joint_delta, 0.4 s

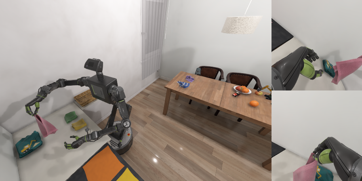R joints 81 63 -63 112 53 -54 64, 576 -231 1161, 44 34 -83, 89 -9 44, 0, tips 16 41 124, 21 53 126, 3 49 126, -12 47 121, -28 49 109. L joints 21 31 -42 95 64 -6 59, 537 27 929, 21 -97 -9, -98 -21 -1, 42, tips 15 -18 125, 21 -75 125, 4 -76 125, -13 -76 122, -27 -78 110. Torso joints 436. Base. Camera 636 794 1774, -69 -43 -58, -50 86 -4

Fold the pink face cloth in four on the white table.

Rt501522491i499485494m501493496r500500500l500501500 L500500500500500500500499t500500500i500500500m500500500r500500500l500500500 B500500500
